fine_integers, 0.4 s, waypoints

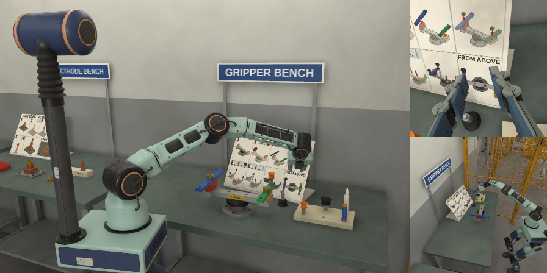R 634 -545 1024, 78 3 -63, 3 -100 0, 36. Base. Camera -952 -464 1581, 95 20 -25, 20 -98 -3
63390,-54493,102388,-28225,-417,-13426,3633,0,0,0

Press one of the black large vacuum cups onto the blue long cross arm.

57499,-50576,95245,-26926,-4343,-12861,3634,4,2,1
